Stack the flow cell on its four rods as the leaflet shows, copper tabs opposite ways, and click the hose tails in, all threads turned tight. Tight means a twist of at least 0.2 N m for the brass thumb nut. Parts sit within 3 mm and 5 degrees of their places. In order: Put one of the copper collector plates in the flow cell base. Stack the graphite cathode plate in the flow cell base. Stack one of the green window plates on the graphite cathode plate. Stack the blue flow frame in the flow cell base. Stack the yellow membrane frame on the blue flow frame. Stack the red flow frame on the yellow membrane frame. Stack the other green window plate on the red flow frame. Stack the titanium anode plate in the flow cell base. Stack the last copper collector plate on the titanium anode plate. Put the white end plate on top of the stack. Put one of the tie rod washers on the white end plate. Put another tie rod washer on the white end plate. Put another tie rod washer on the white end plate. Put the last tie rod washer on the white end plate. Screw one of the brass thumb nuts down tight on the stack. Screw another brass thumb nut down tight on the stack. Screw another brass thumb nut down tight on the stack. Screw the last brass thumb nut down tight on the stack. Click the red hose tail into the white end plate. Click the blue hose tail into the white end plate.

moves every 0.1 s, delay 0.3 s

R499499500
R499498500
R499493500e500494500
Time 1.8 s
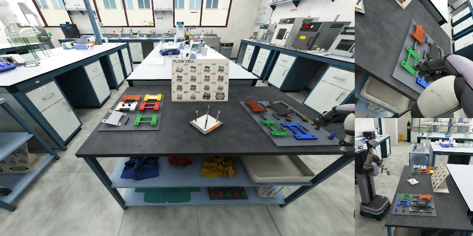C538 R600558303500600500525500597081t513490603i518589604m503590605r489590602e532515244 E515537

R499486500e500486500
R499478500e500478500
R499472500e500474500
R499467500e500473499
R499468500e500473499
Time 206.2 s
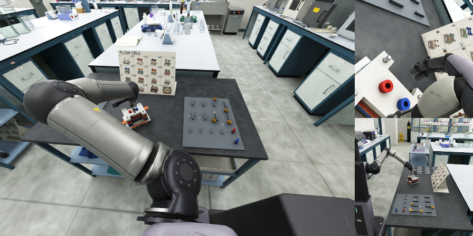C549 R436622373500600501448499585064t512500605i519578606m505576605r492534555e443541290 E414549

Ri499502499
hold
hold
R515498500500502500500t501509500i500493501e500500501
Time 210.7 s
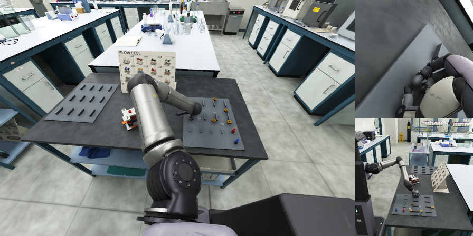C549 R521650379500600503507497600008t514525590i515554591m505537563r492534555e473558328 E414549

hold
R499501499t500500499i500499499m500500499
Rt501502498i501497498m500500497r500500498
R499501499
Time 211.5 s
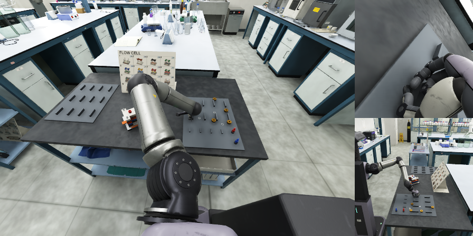C549 R521650379500600503507497600004t515526590i516549591m506537560r492534554e473558328 E414549

hold
hold
R499494499i500496498m500501498r500501498
R499489499
R497484499
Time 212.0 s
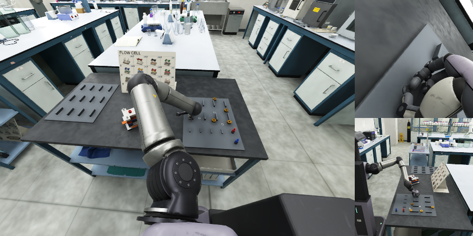C549 R521650379500600503507497600004t515526590i516549592m506537556r492534551e473558328 E414549

R494482499
R484480498
R473478498500501500500
R459474498
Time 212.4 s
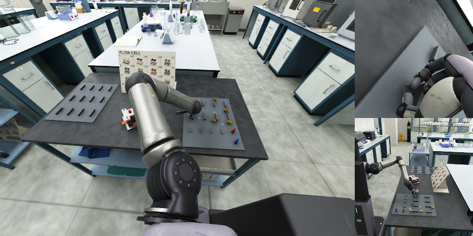C549 R521646379500600503508497600005t515526591i515549592m506538555r492535549e471557327 E414549

R448470497i501497498r500501500
R442467496499501500500t500503499m500499501e472466462
R440465496m500499502r500500501e477463459
R439465496499501500500i500497499e486461459
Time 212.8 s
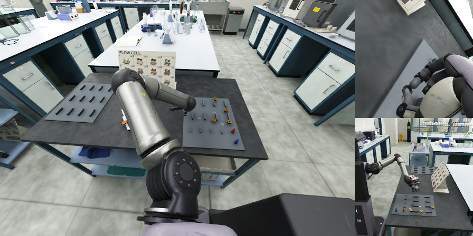C549 R511639379500600503508497600005t515526591i515549592m506538555r492535549e465552322 E414549

R439466496e494460461
R438470497500501500500e504460466
R436474497500501500500t500504498i501496498e508466471
R434482498500502500500t500505498e494485474
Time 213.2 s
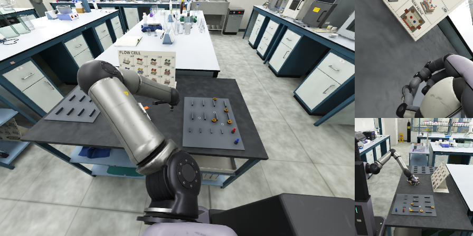C549 R491628377500600502510498600004t515526591i515548592m506537556r492535550e456540309 E414549

R432489498m500500499r500500499
R431495498
R430499496500501500500
R430501495499502500500
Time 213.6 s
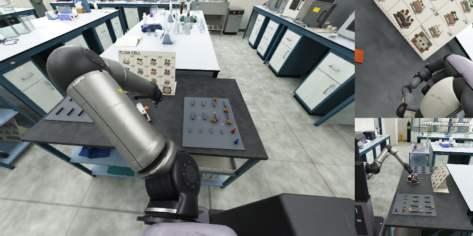C549 R470620377500600501511499599004t515526591i515548592m506537557r492535550e456529298 E414549

R431501494
R432503495499502501500
R436505495499502501500
R448510496e486539491
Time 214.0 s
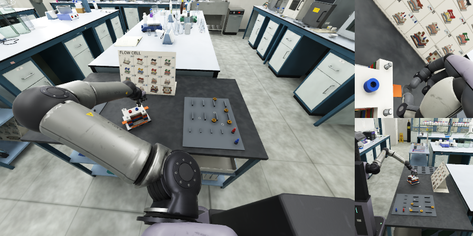C549 R447620376500600501512499599004t515526591i516549592m506537556r492535549e441542286 E414549

R462514497e491531496
R479512498e495520499
Re498509501
R498501499t500504498
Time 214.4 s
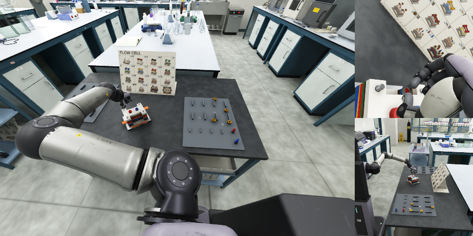C549 R426622375500600500514500599004t515526591i516549592m506537556r492535549e433556280 E414549

Rt500503499i500497499
Rm500500501r500500501
hold
R501500499
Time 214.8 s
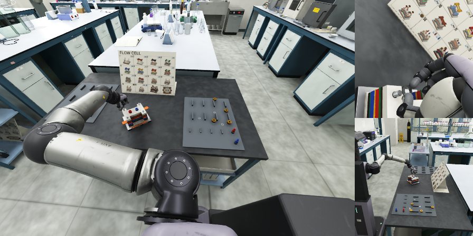C549 R422625375500600500514500599004t515526591i516548592m506537556r492535549e432562279 E414549

R501501499
R500503499
R500504499
R500504499
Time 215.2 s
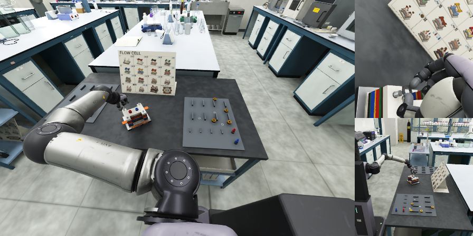C549 R422625375500600500514500599004t514526591i515549592m506537556r492535550e432562279 E414549

R501504499
R501504499
R501504499
R501503499
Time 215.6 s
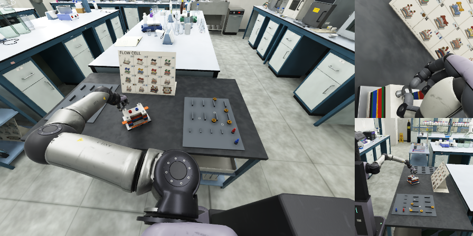C549 R422627374500600500514500599004t514526591i515549592m506537556r492535550e432562280 E414549

R500502499
R500503499
R500504499
R501504499
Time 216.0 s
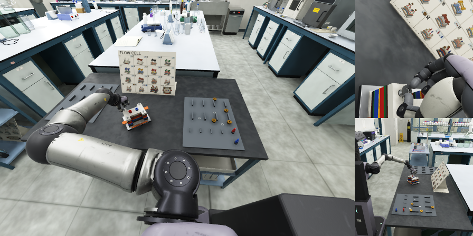C549 R422628374500600500514500599004t514526591i515549592m506537556r492535550e432563280 E414549

R501504499
R501503499
hold
hold
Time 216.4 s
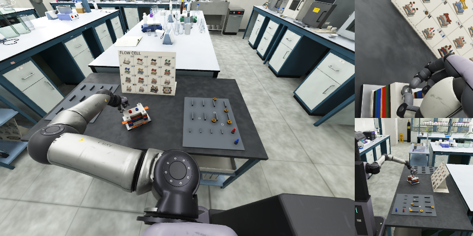C549 R422630374500600500514500599004t514526591i515549592m506537556r492535550e432564280 E414549

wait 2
Rt500501500i500499500
Rt500499500i500501500
Rt500497500i500502500
Rt500496500i500504499
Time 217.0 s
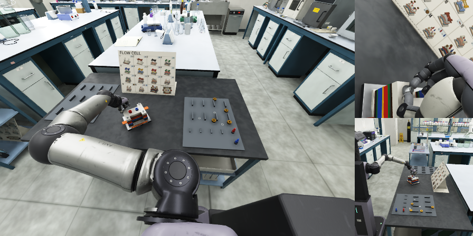C549 R422631374500600500514500599004t514526591i515549592m506537556r492535550e432564280 E414549

Rt500495500i499508500m500500502r500499502
Rt500498500i499506500m500500504r500499504
Ri499504500m500500505
Rt500501500r500500503
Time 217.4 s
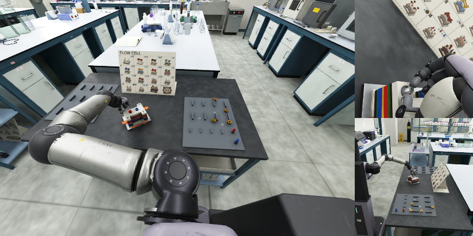C549 R422630374500600500514500599008t514523591i515551592m506537557r492535550e432564280 E414549

Rr500500502
hold
Rm500500501
hold
hold
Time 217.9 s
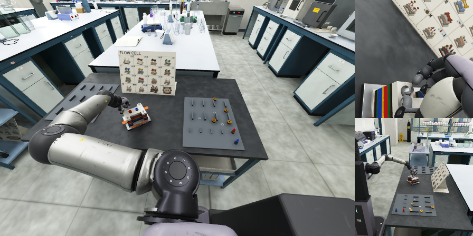C549 R422630374500600500514500599012t514522591i514556592m506537562r492534555e432564280 E414549

R504485499t500498500i500502500
R510472499
R528470499t500498500
R546477499500499500500
R561488500e516460512
R567495500e522457518
R569498499500499500500e530454525
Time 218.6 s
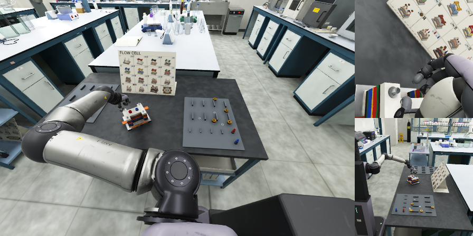C549 R426624375500600500514500599014t514521591i514558592m506537562r492534555e433559280 E414549

R569499499
R569499498500499499500
R568501498e563451539
R569503496499499499500e548471531
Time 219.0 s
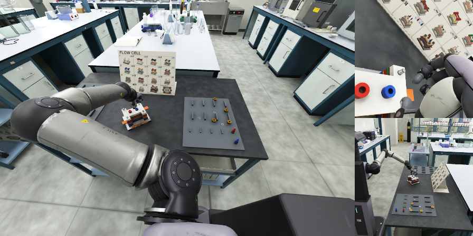C549 R446621375499600501513500599015t514520591i514558592m506537562r492534555e439544285 E414549

R569505496e523495523
R567507498499498499500e504512521
R566508500e501520525
R566511500501498499500e506522531
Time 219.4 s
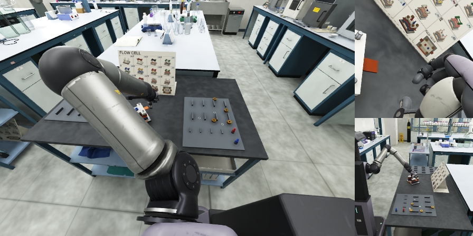C549 R469621375499600500513500599015t514520591i514558592m506537562r492534555e457528297 E414549

R567513500
R567513500
R566513499500499500500
R566514499500499500500
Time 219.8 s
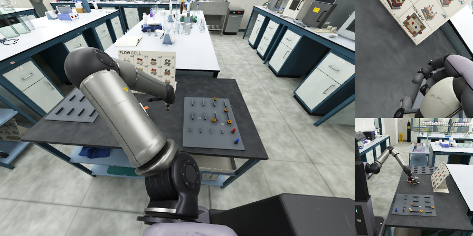C549 R491624375499600499511501599015t514520591i514558592m506537562r492534555e459533305 E414549

R566514499
R564515499500499499500
R559517499
R545520498
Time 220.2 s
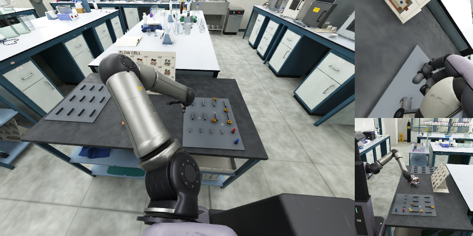C549 R513629375499600500509500600015t514520591i514558592m506537562r492534555e467540317 E414549

R529522498501499500500
R514517498
hold
hold
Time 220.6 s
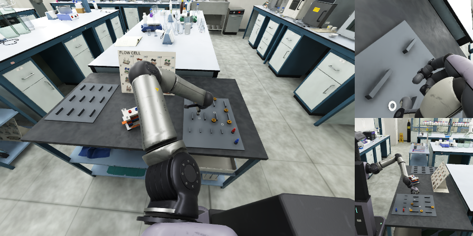C549 R533635375500600499508501600015t514520591i514558592m506537562r492534555e478549327 E414549

hold
hold
hold
hold
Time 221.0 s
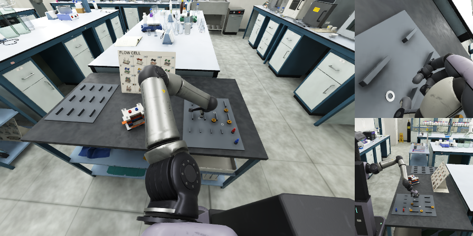C549 R537639375500600500508500600015t514520591i514558592m506537562r492534555e482553329 E414549

R499499500
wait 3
R499508498502500500500
R499516497503500499500
R499521497503501500500
R499521498
R499519499501500500500
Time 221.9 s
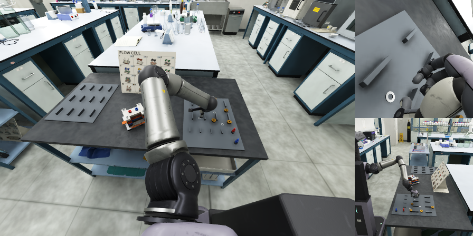C549 R537640375500600501507499600015t514520591i514558592m506537562r492534555e482553330 E414549

R499517500
R500512500
R500506499
hold
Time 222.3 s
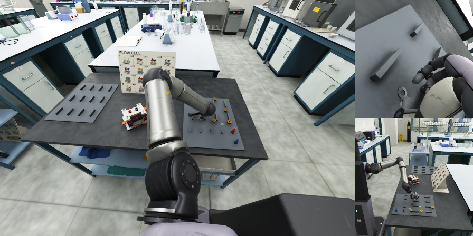C549 R537647375500600503508497600015t514520591i514558592m506537562r492534555e485556331 E414549

Ri500501500
hold
hold
Rt500504500i500495500
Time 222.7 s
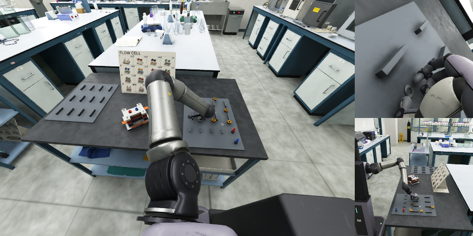C549 R537650375500600504508496600014t514521590i514559591m506537562r492534555e486558332 E414549

hold
R499500499
Rt500503501i500495501
hold
Rt500499501i500495501
Rt500496500i501495500
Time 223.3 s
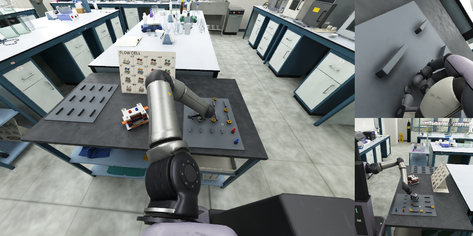C549 R537650375500600504508496600009t514524590i515554591m506537562r492534555e486558332 E414549

Ri501495500
R500500499i501495500
Ri500495500
Rt500500501i499500500
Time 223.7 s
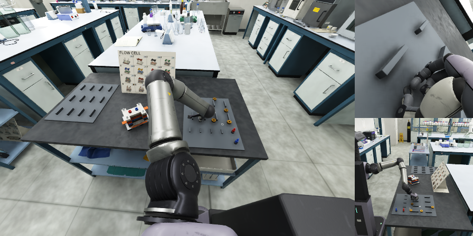C549 R537650375500600504508496600006t514524590i515548592m506537562r492534555e486557332 E414549

Rt500504500i500499499m500500499r500500499
Rt500505499i500499498m500500497r500500497
Ri501497498
Ri501495498m500500497
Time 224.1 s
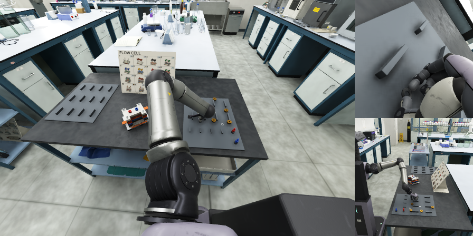C549 R537650375500600504508496600007t514522590i516545592m506537562r492534555e486557332 E414549

Rm500500497r500500498
Rr500500498
hold
Rm500500498r500501498
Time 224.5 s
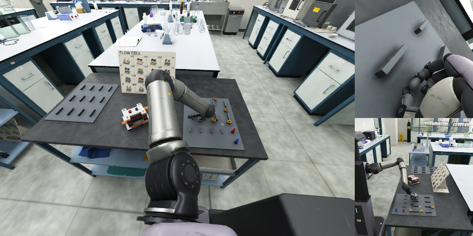C549 R537650375500600504508496600005t514524591i516547592m506537559r492534552e486557332 E414549

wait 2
R499494499
R499489499
R496484500
R492481500
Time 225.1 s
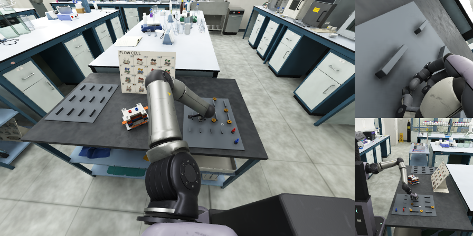C549 R537650375500600504508496600005t514524591i516547592m506537556r492535549e486557332 E414549

R479480501500501500500
R466479504
R450477505499501500500
R441474507499501500500e466468473
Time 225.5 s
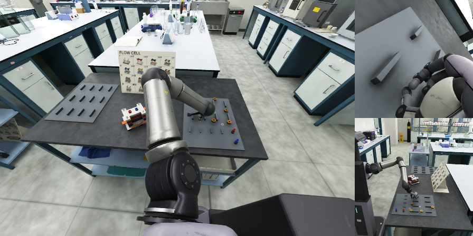C549 R535645375500600504508496600005t514524591i516547593m506537556r492535549e483555331 E414549

R435472507e467466468
R433472507499501500500e471467466
R433472508499501500500e477468465
R433472508499502500500e485468466
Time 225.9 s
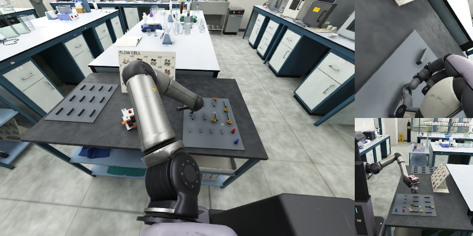C549 R519637377500600503509497600005t514524591i516547593m506537556r492535549e474547324 E414549

R433472508e498466469
R433473507e518462476
R432476508500501500500e544462490
R431480510
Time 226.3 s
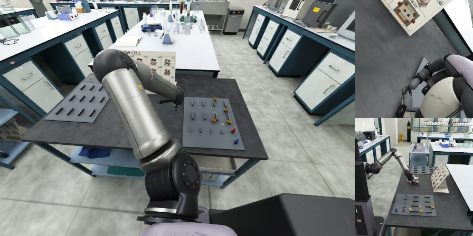C549 R497628380500600501511499599005t514524591i516547593m506537556r492535549e465536313 E414549

R430486510500502500500e538490510
R429492509e512506512
R428498508499502500500e492516513
R430503507
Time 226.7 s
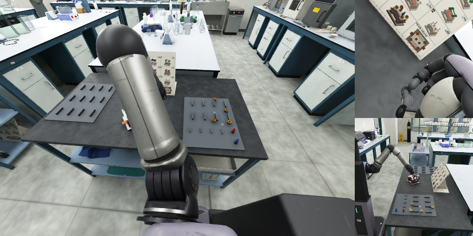C549 R474621383500600501512499599005t514524591i516547593m506537556r492535549e475524308 E414549

R444510505
R460514503500501501500
R478512502
hold
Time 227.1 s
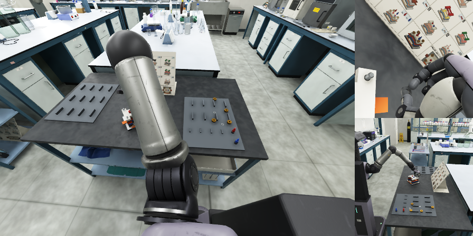C549 R451621386500600500514500599005t514524591i516547593m506537556r492535549e477527312 E414549

R497502499t499501499i501496498
hold
Rm500500501r500500501
R500499499
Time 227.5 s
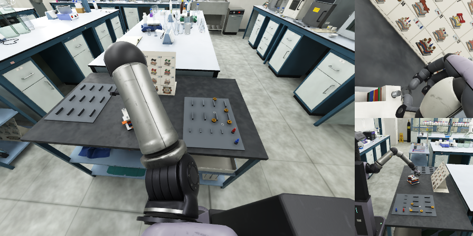C549 R443624387500600500515500599005t514524591i516547593m506537556r492535549e472533314 E414549

R500500500
R500501501
R500503502
R500504501
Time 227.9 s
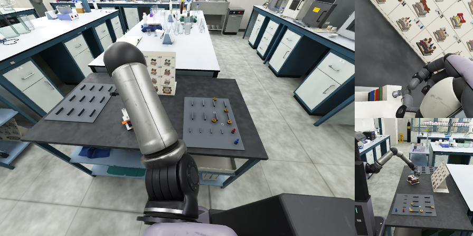C549 R442625387500600500515500599005t514524591i516546592m506537557r492535550e472533314 E414549

R500504500
R500504499
R500504499
R500504499
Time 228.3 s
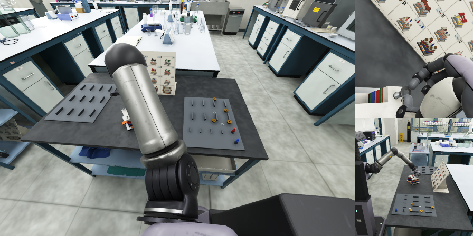C549 R442626387500600500515500599005t514524591i516546592m506537557r492535550e471534315 E414549

R500503499
R500502499
R500503499
R500504499
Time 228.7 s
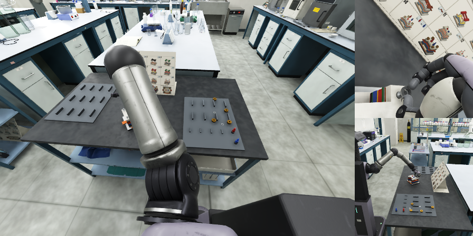C549 R442628388500600500515500599005t514524591i516546592m506537557r492535550e471535315 E414549

R500504499
R500505499
hold
R500502499
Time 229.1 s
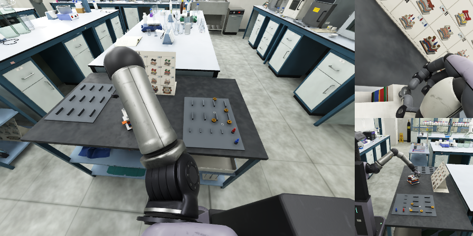C549 R442629388500600500515500599005t514524591i516546592m506537557r492535550e470536316 E414549

hold
hold
hold
Ri500498499
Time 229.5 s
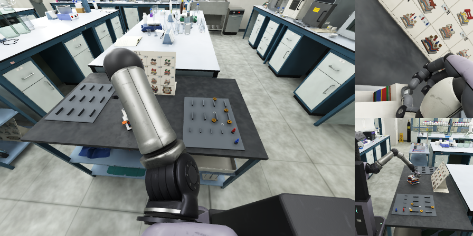C549 R442630388500600500515500599005t514524591i516546592m506537557r492535550e469536316 E414549

Rt501500500i500499500
Rt500498500i500502500
Rt500496501i500503500
Rt499495500i500506500
Ri499509499m500500503r500499502
Rm500500504r500499504
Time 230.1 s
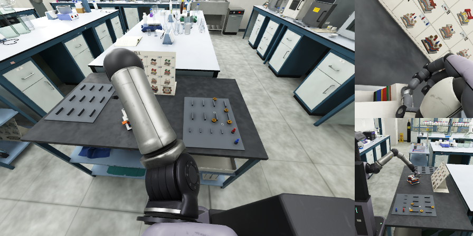C549 R442630388500600500515500599006t514524591i516546593m506537557r492535550e469537316 E414549

Rt500498499m500500504
Ri499502500m500500503r500500503
Rt501498500
hold
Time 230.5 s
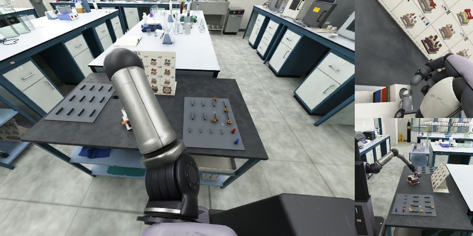C549 R442630388500600500515500599013t513520591i515555592m506537559r492534552e469537316 E414549

Rt501497501r500500501
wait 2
R500490498
R500481498t501497501
R500475499
R500476500t500503500
